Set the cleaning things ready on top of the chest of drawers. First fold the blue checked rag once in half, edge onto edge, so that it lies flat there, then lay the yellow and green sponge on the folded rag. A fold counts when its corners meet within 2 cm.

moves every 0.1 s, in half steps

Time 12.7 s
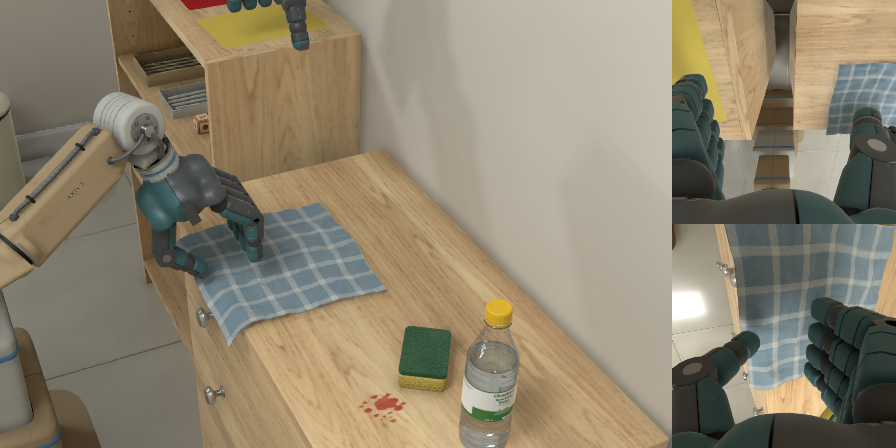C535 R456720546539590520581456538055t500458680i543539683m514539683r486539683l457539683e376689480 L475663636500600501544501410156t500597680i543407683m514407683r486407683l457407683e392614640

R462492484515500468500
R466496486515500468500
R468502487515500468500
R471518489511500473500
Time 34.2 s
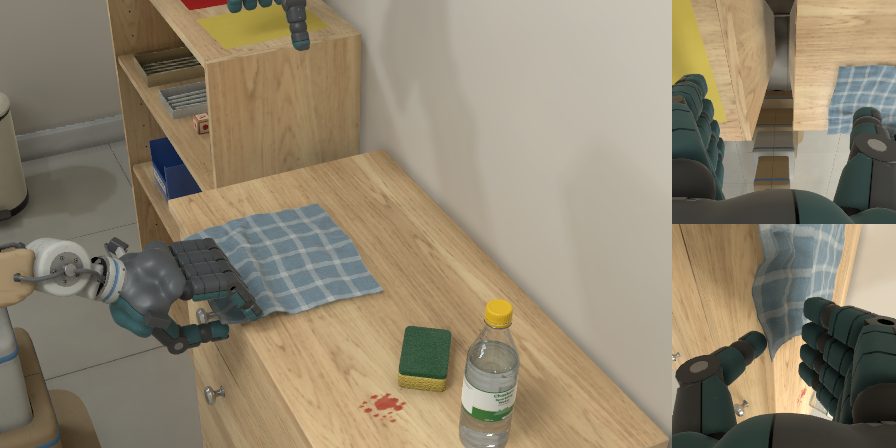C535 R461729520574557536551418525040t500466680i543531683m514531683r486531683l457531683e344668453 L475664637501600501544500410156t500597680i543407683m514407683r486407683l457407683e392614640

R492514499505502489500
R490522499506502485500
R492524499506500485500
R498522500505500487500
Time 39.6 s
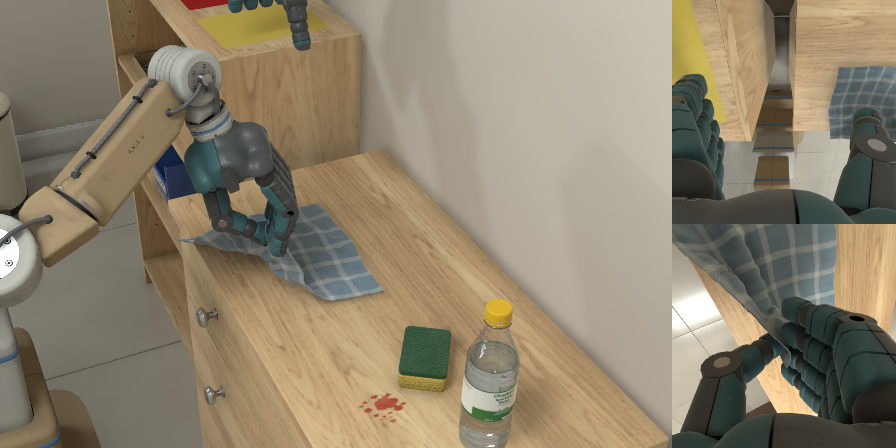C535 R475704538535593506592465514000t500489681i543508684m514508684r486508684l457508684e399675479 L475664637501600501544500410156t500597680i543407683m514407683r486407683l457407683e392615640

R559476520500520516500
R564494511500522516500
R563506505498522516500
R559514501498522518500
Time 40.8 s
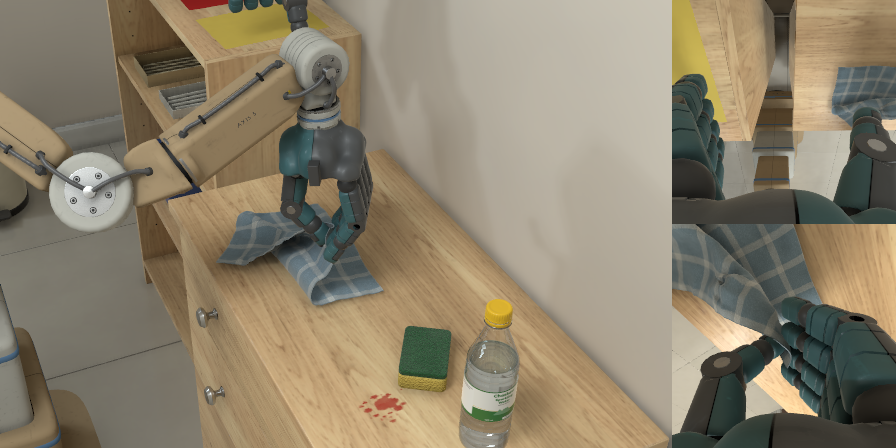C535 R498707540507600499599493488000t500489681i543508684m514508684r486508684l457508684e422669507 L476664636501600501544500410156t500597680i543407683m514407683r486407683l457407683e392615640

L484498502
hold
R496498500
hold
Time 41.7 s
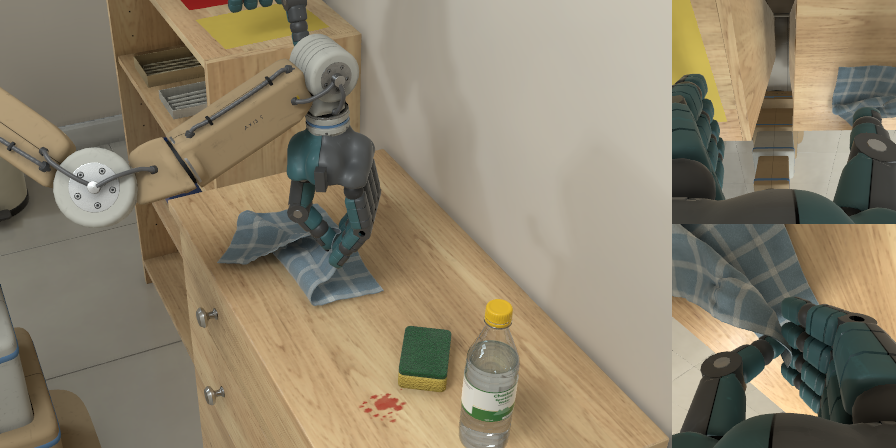C535 R501709539505600499598495482000t500489681i543508684m514508684r486508684l457508684e424668510 L475663637501600501544500410156t500597680i543407683m514407683r486407683l457407683e392616640

R536528500500518504500
R530532501502518504500
R524532499500518502500
R518526498500516502500
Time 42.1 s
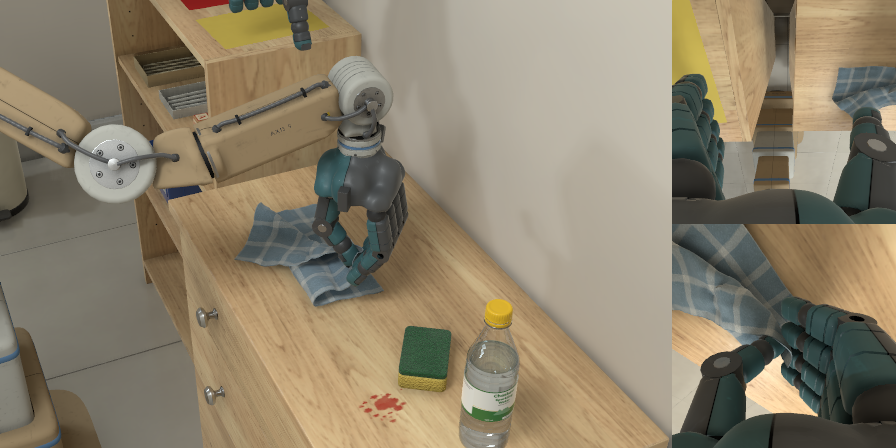C535 R509718539500600500595500469000t500489681i543508684m514508684r486508684l457507684e428663517 L476664637501600501544500410156t500597680i543407683m514407683r486407683l457407683e392616640

R512518501500510500500
R504508502500506498500
R498498502500502498500
hold
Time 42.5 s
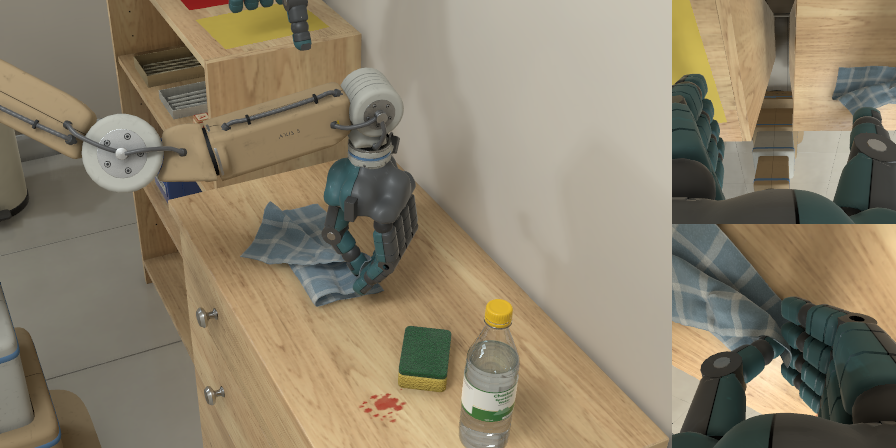C535 R511721539500600500593501464000t500489681i543508684m514508684r486508684l457507684e430662520 L476664637501600501544500410156t500597680i543407683m514407683r486407683l457407683e392616640

hold
R477488497500496500500
R459482493500492500500
R446478486500492498500
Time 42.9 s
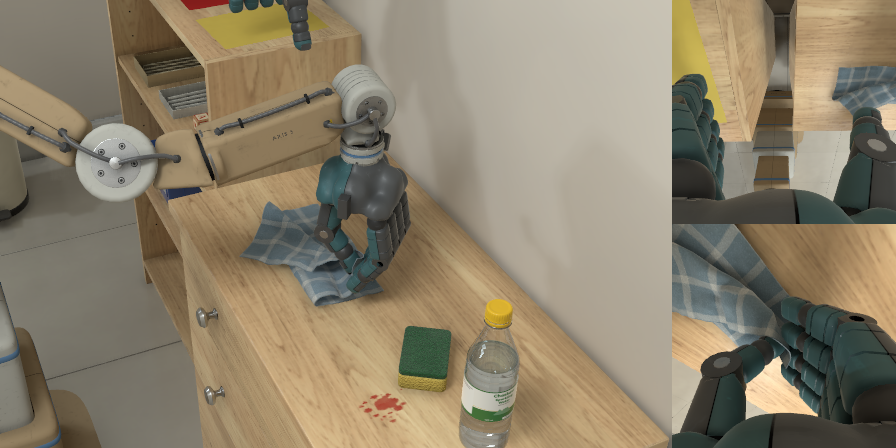C535 R508719538500600500594500467000t500489681i543508684m514508684r486508684l457507684e427665516 L476664637501600501544500410156t500597680i543407683m514407683r486407683l457407683e392616640

R442476482500492498500 L482496500
R441476478500496498500
R443478476500500496500
R447478472497504492500
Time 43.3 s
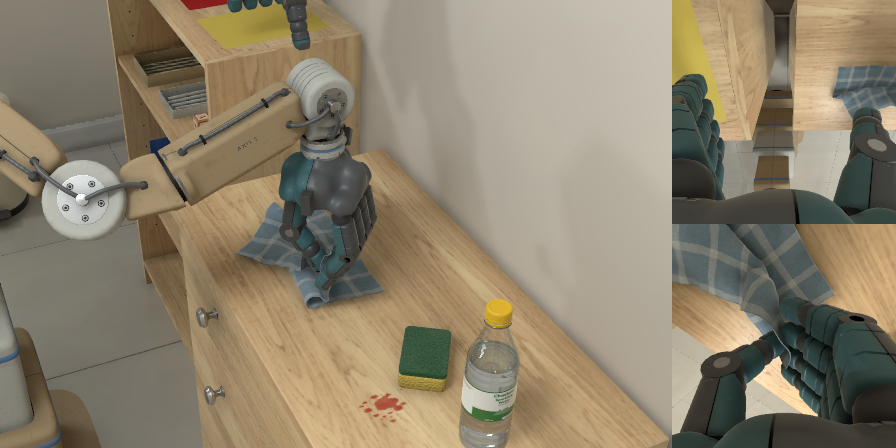C535 R496715534504600499595496470000t500489681i543508684m514508684r486508684l457507684e419671503 L475663637501600501544500410156t500597680i543407683m514407683r486407683l457407683e392616640

R446480470497508492500
R446482468497510492500
R448482468497510490500
R452482469497508490500
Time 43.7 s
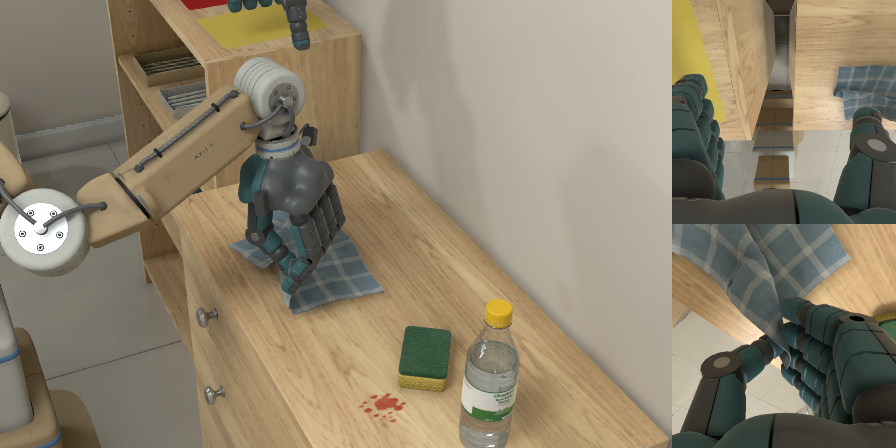C535 R485711527512599496593488465000t500489681i543507684m514508684r486508684l457507684e410673489 L475663637501600501544500410156t500597680i543407683m514407683r486407683l457407683e392616640

R456484471497508492500
R463488478498506496500
R474490485498504498500 L486498502
R485492492
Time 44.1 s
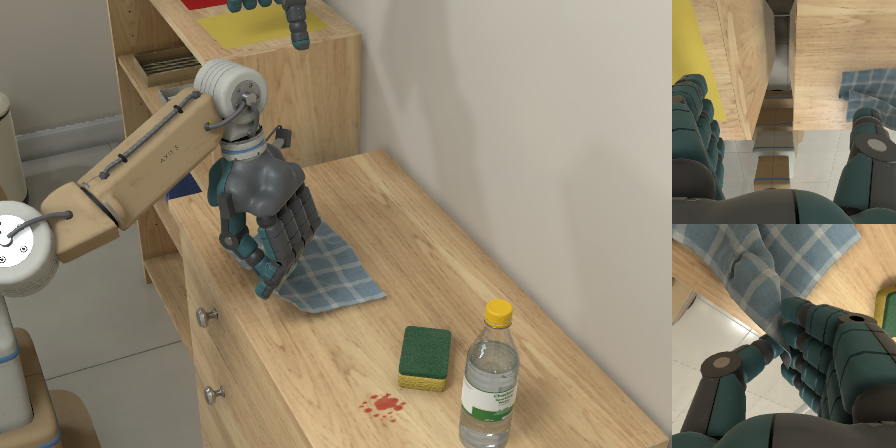C535 R478709522516598493591482461000t500489681i543507684m514508684r486507684l457507684e404671480 L475663637501600501544500410156t500597680i543407683m514407683r486407683l457407683e392616641

hold
hold
hold
hold
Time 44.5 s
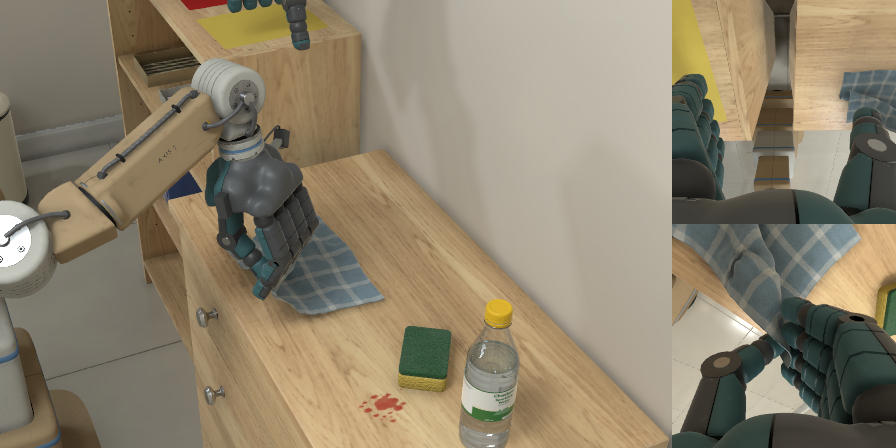C535 R477709522516599493591483461000t500489681i543507684m514508684r486507684l457507684e404671479 L475663637501600501544500410156t500597680i543407683m514407683r486407683l457407683e392617641

hold
hold
R515508506502490504500
R533518510503480510500
R542524515503476512500
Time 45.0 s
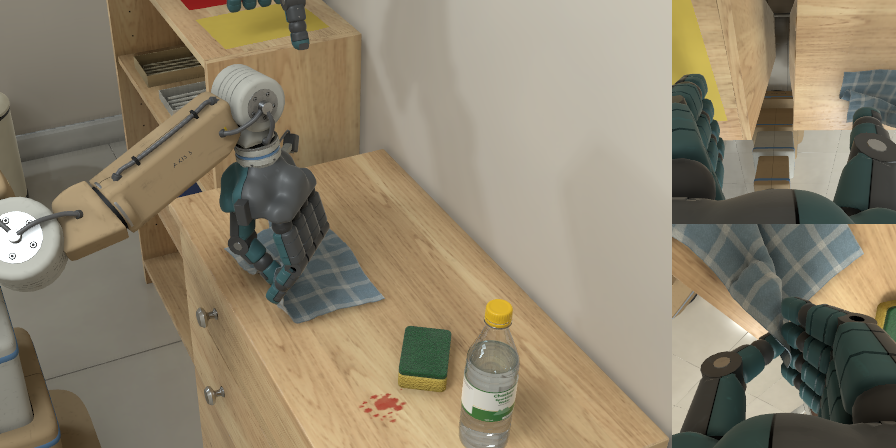C535 R482712523511599496595488470000t500489681i543507684m514508684r486508684l457507684e406672483 L475663637501600501544500410156t500597680i543407683m514407683r486407683l457407683e392617641

R544524517503474512500
R545522521503474512500
R545518523501476510500
R547516523501478506500
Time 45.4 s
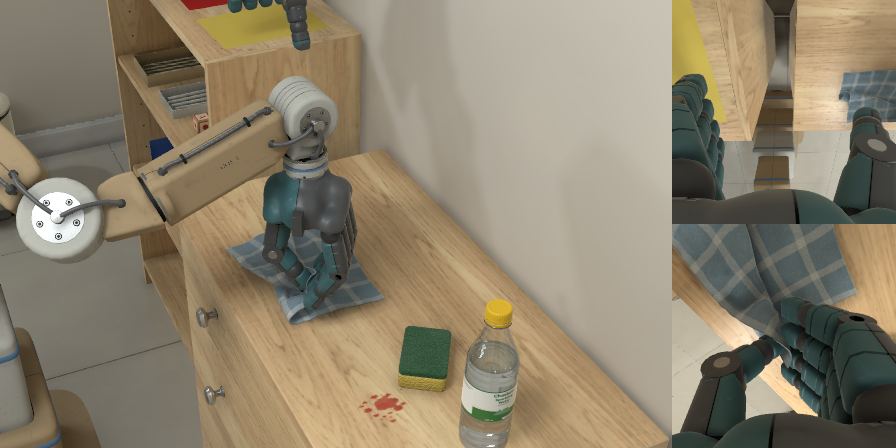C535 R493718527501600500599499488000t500489681i543507684m514508684r486508684l457507684e415672496 L475663637501600501544500410156t500597680i543407683m514407683r486407683l457407683e392617641

R549514523500478504500
R549512521500478502500
R544510519498476498500
R536508514498480496500
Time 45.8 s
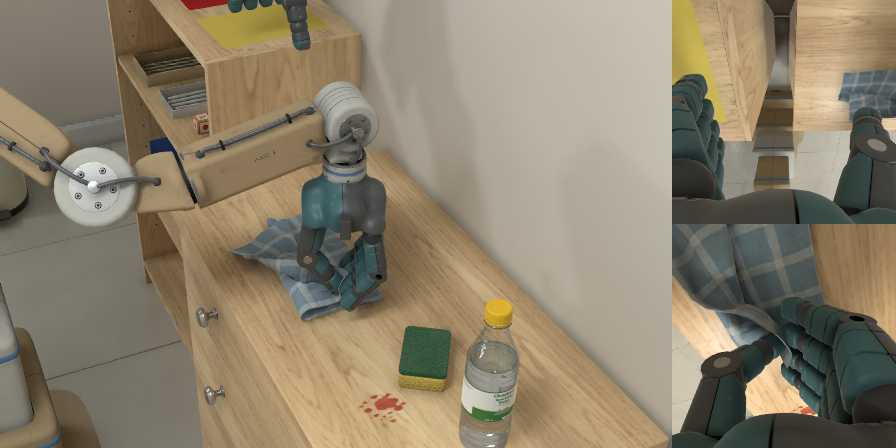C535 R504722532499600500600501505000t500489681i543507684m514507684r486508684l457507684e423668508 L475664637501600501544500410156t500597680i543407683m514407683r486407683l457407683e392617641

R525504511500486496500
R511498505500492496500
hold
R496494500 L484498500
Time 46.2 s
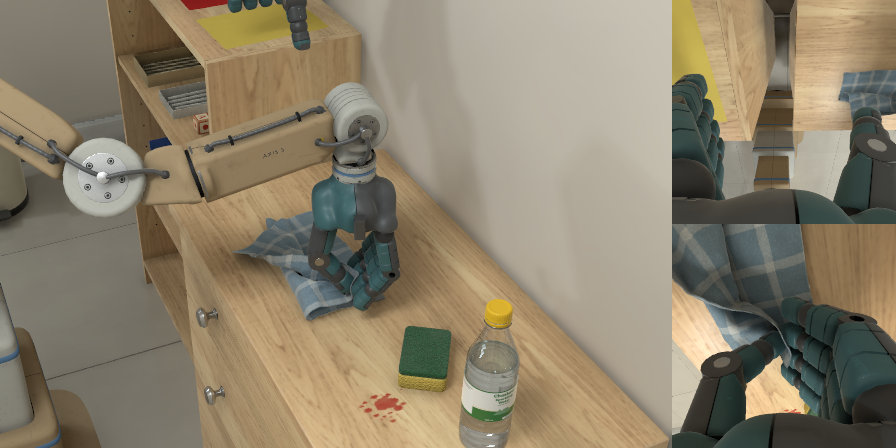C535 R506723532500600500599500510000t500489681i543507684m514507684r486507684l457507684e425666512 L475663637501600501544500410156t500597680i543407683m514407683r486407683l457407683e392617641

hold
R498498502500502500500
R507506505500510500500
R515512510500516500500
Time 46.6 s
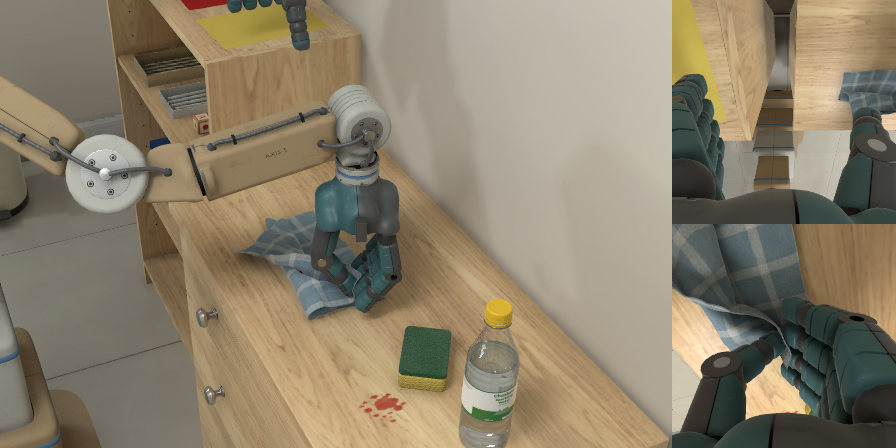C535 R507724533500600500600500507000t500489681i543507684m514507684r486507684l457507684e426666513 L475664637501600501544500410156t500597680i543407683m514407683r486407683l457407683e392617641

R515514510500514498500
R511512509500510498500
R504506504
hold
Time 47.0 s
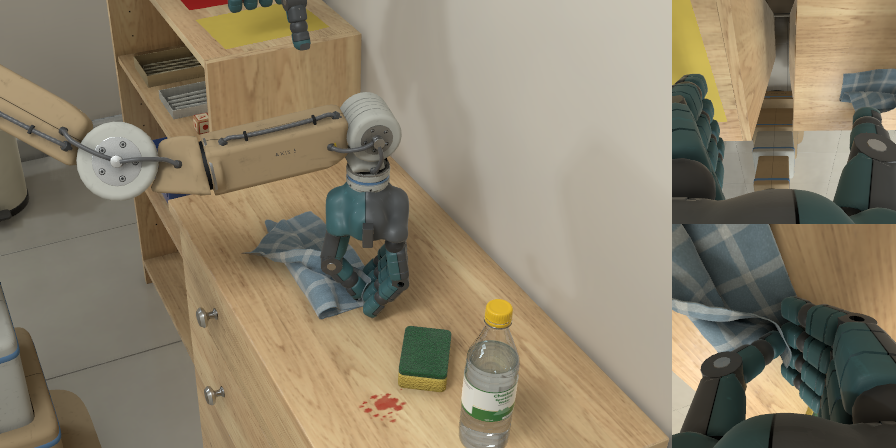C535 R511728534500600500600500499000t500489681i543507684m514507684r486507684l457507684e428663518 L475664637501600501544500410156t500597680i543407683m514407683r486407683l457407683e392617641

hold
hold
hold
R498494502t500526486i500489495m500489495r500489495l500489495
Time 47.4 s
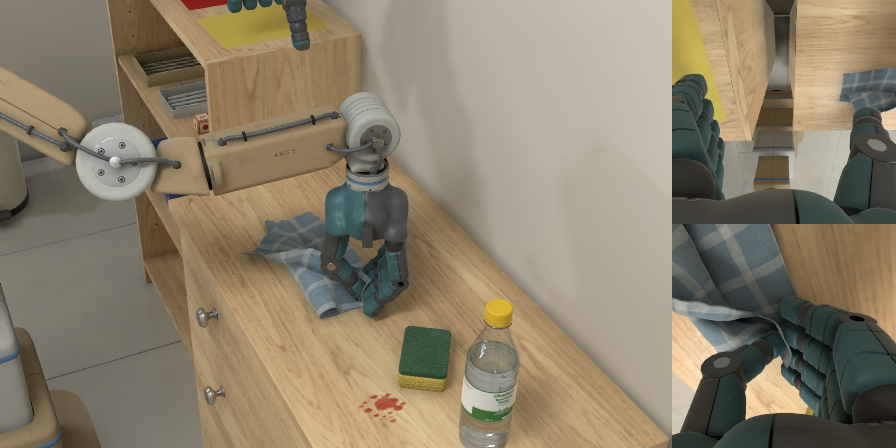C535 R511727534500600500600500499000t500489681i543507684m514507684r486507684l457507684e428664518 L475664637501600501544500410156t500597680i543407683m514407683r486407683l457407683e392617641

R500494502t500516491i500496497m500496497r500496497l500496497
R500494502t500497497i500509499m500507499r500507499l500509499
R500496500t500484500i500513500m500516501r500516501l500518500
R502494500t500481500i500515500m500516500r500516500l500515500
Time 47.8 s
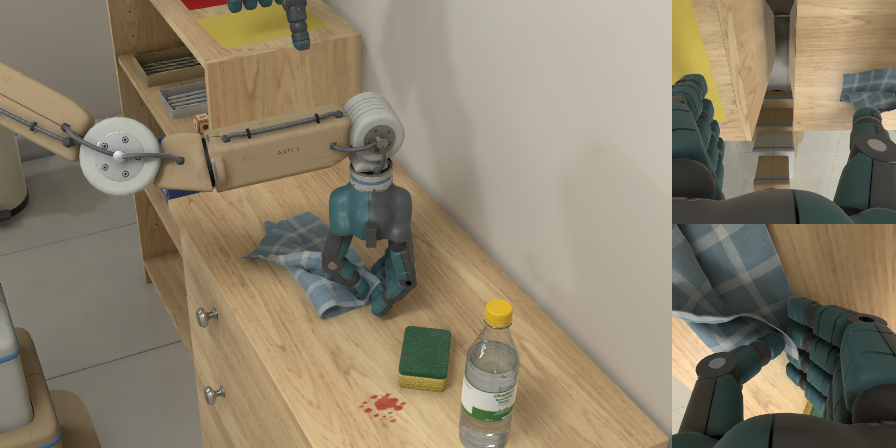C535 R513728535500600500600500499008t500484679i543518683m514518683r486518683l457518683e429662519 L475664637501600501544500410156t500597680i543407683m514407683r486407683l457407683e392617641

R502494500t500482501i500512500m500513500r500513500l500512500
R502494502t500489501i500506500m500506500r500506500l500506500
R500494500t500495500
R500494500t500498500
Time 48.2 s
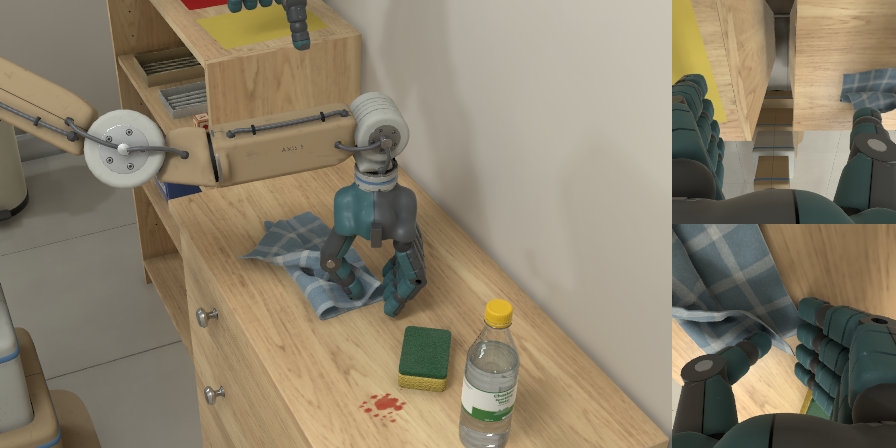C535 R514727535500600500600500499029t500471680i543526683m514526683r486526683l457526683e431660520 L475664637501600501544500410156t500597680i543407683m514407683r486407683l457407683e392617641

R500494500 L484498500
hold
hold
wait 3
R492494501
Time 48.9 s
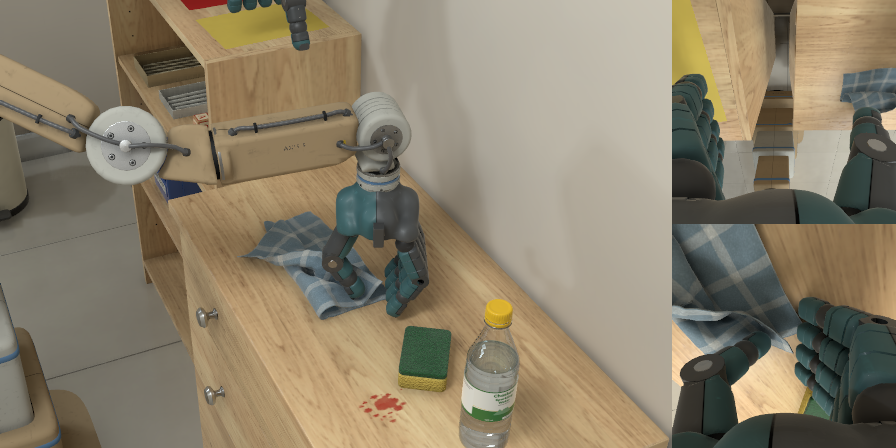C535 R515727535500600500600500499029t500471680i543526684m514526684r486526684l457526684e431659521 L475664637501600501544500410156t500597680i543407683m514407683r486407683l457407683e392618641

L484498502500500500500
hold
hold
hold
R504492504499498492500
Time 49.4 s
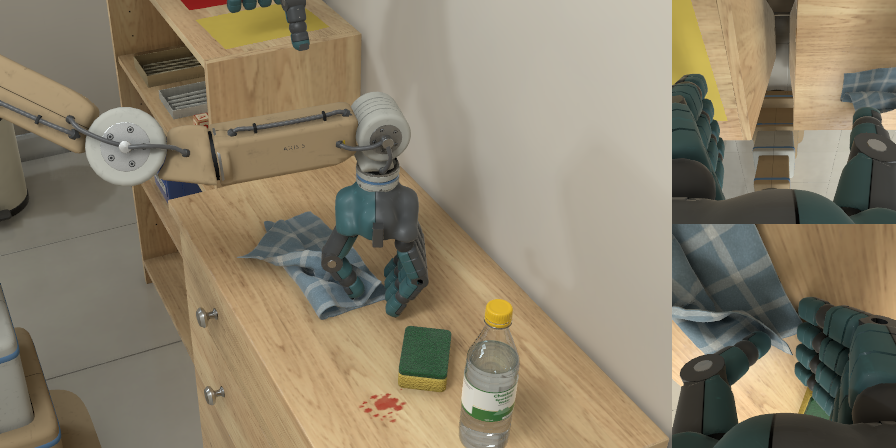C535 R515727535500600500600500499029t500471680i543526684m514526684r486526684l457526684e431660521 L475664637501600501544500410156t500597680i543407683m514407683r486407683l457407683e392618641

R513492511500498486500
R516494514500498486500
R517494512500496486500
R515500510501496488500
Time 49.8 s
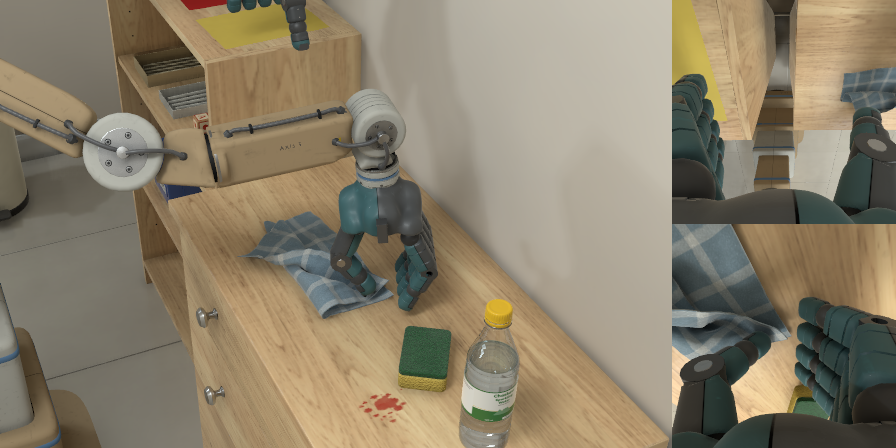C535 R519727537510599500599490502029t500471680i543526684m514526684r486526684l457526684e430662521 L475664637501600501544500410156t500597680i543407683m514407683r486407683l457407683e392618641

R509504509499498490500
R503502506
hold
hold
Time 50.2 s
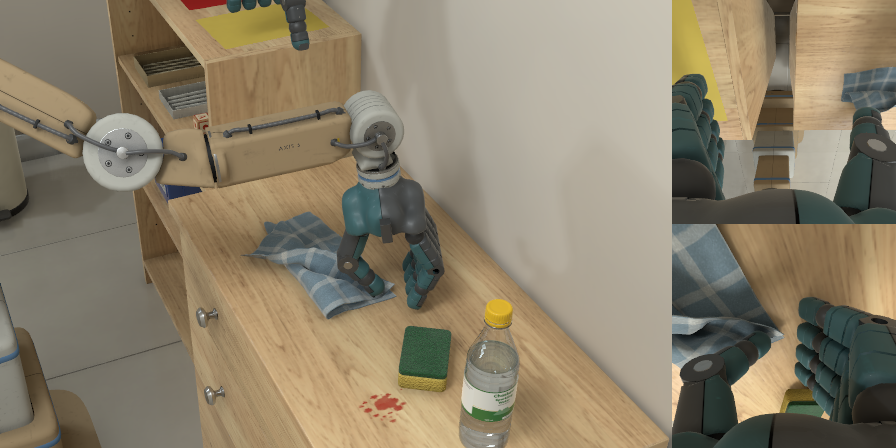C535 R522728538514599500599486503029t500471680i543526684m514526684r486526684l457526684e430662522 L475664637501600501544500410156t500597680i543407683m514407683r486407683l457407683e392618641

hold
hold
R492476501t500493501i500506500m500506500r500506500l500506500
R490456501t500486501i500512500m500512500r500512500l500512500
R485436508t500482500i500516500m500516500r500516500l500516500
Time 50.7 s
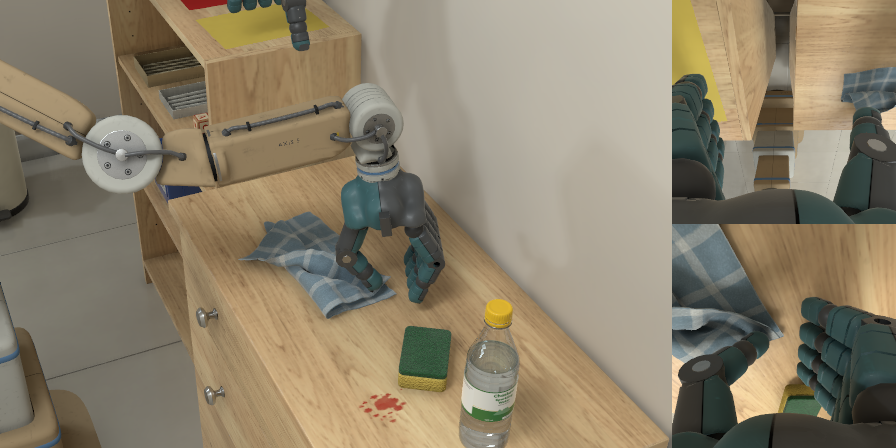C535 R521724538514599500599486503038t500467681i543531684m514531684r486531684l457531684e429663520 L475664637501600501544500410156t500597680i543407683m514407683r486407683l457407683e392617641

R474432515500496500500t500481500i500518500m500518500r500518500l500518500
R466448522500486500500t500481500i500518500m500518500r500518500l500518500
R463472526500474502500
R457486533500468504500i500507500m500507500r500507500l500507500
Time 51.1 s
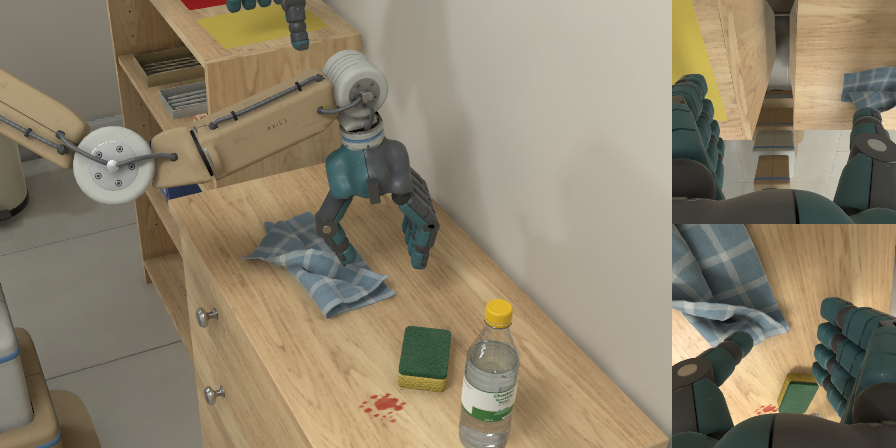C535 R516714543515599501598485513078t500448681i543551684m514551684r486551684l457551684e427665517 L475664637501600501544500410156t500597680i543407683m514407683r486407683l457407683e392618641

R450492540500466504500
R444494543500466504500
R442494543500466504500
R443494545500466504500
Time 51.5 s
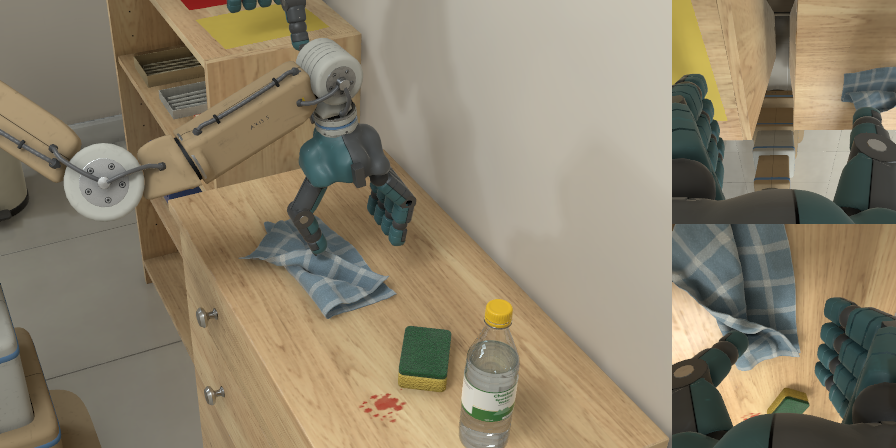C535 R505713552512599505592487538084t500444681i543554684m514554684r486554684l457554684e423671516 L475664637501600501544500410156t500597680i543407683m514407683r486407683l457407683e392617641

R443494545498466504500
R443494545498466504500
R445496544500466504500
R452496538500466502500
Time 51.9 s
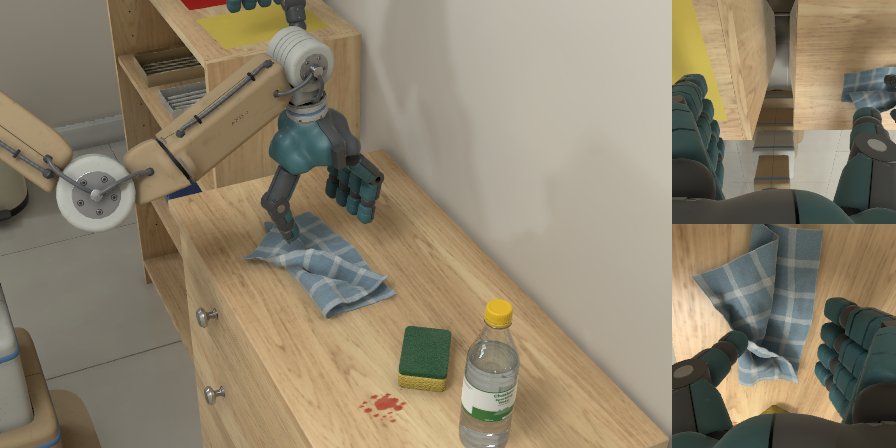C535 R493713561509599507579489561084t500443681i543554684m514554684r486554684l457554684e419677519 L475664637501600501544500410156t500597680i543407683m514407683r486407683l457407683e392617641

R457500533500468502500
R455510533498474504500
R454518537496480504500
R456524535496486504500
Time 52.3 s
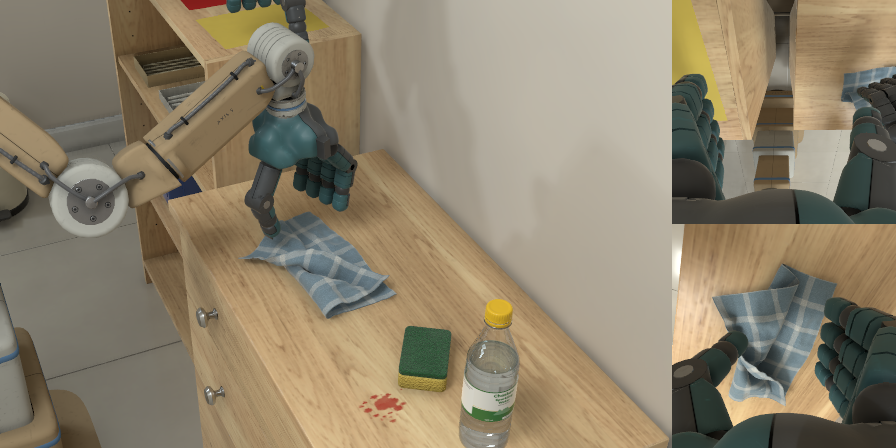C535 R484716569505600507565491576084t500443681i543554684m514554684r486554684l457554684e414682525 L475664637501600501544500410156t500597680i543407683m514407683r486407683l457407683e392617641

R463526530496490502500
R474524521498492502500
R481518512498494502500
R491508505
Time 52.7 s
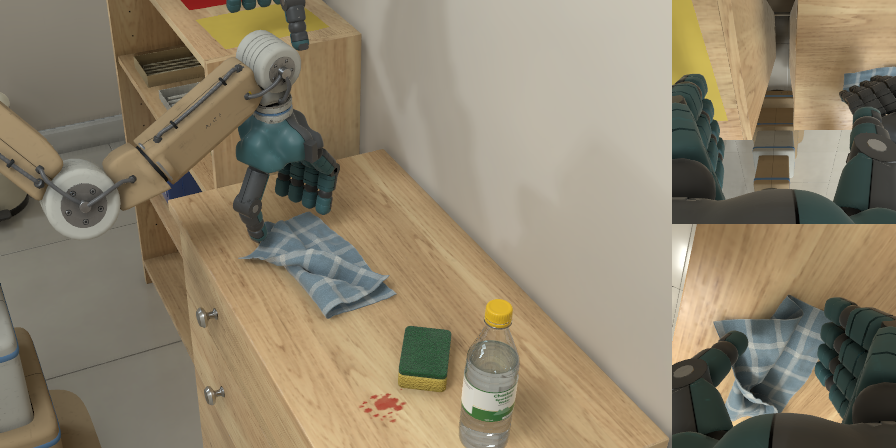C535 R478721574503600505560494580084t500443681i543554684m514554684r486554684l457554684e410686530 L475664637501600501544500410156t500597680i543407683m514407683r486407683l457407683e392617640

R494500503
hold
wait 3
R500496500
hold
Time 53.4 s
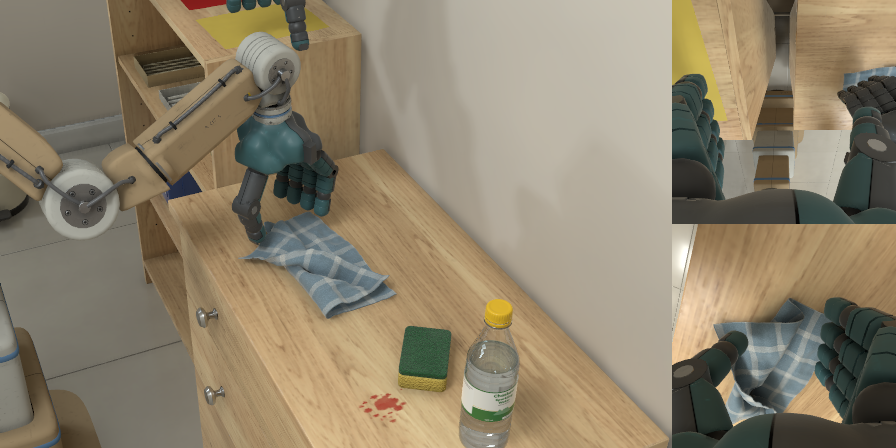C535 R478722574503600505559494580084t500443681i543554684m514554684r486554684l457554684e410686530 L475664637501600501544500410156t500597680i543407683m514407683r486407683l457407683e392617640

hold
hold
R496508498496500500500
R496520496494498501500
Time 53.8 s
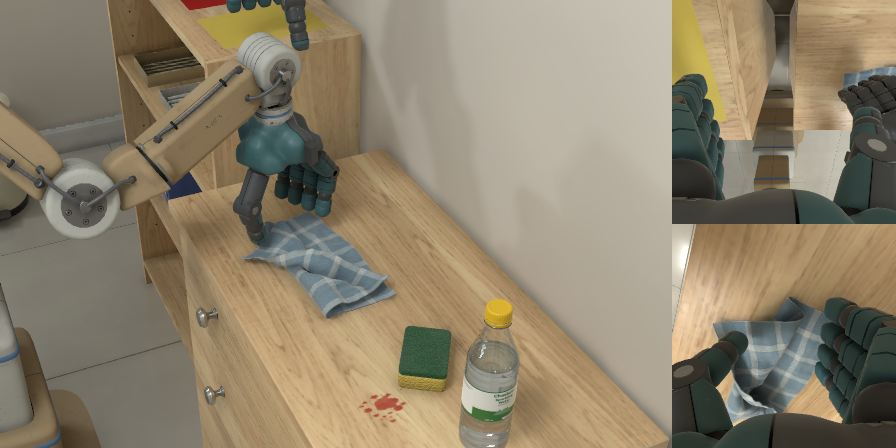C535 R478723574502600504559495580084t500443681i543554684m514554684r486554684l457554684e410686530 L475664637501600501544500410156t500597680i543407683m514407683r486407683l457407683e392617640

R496524496492498503500
R498522498492500503500
R498518500494500503500
R496512500
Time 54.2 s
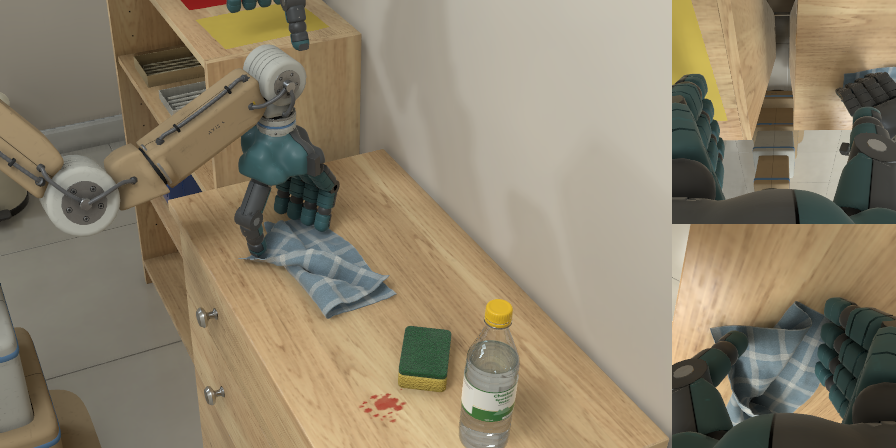C535 R478729573500600499559501581084t500443681i543554684m514554684r486554684l457554684e409687533 L475664637501600501544500410156t500597680i543407683m514407683r486407683l457407683e392617640

R498504500498500500500
hold
hold
hold
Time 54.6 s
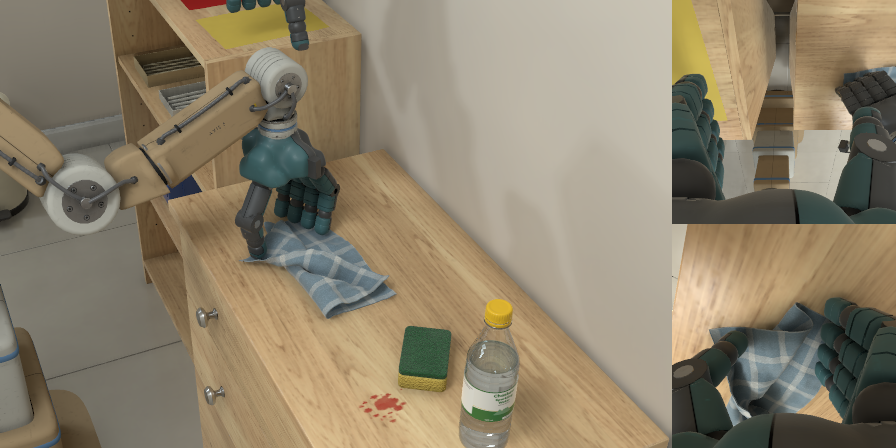C535 R478730573499600498559502581084t500443681i543554684m514554684r486554684l457554684e409687534 L475664637501600501544500410156t500597680i543407683m514407683r486407683l457407683e392617640

hold
hold
R496498498500502500500t500494500i500506500m500507500r500506500l500506500
R493502495502502500500t500488500i500512500m500514500r500512500l500512500
R491502493t500483500i500516500m500522499r500516500l500518500
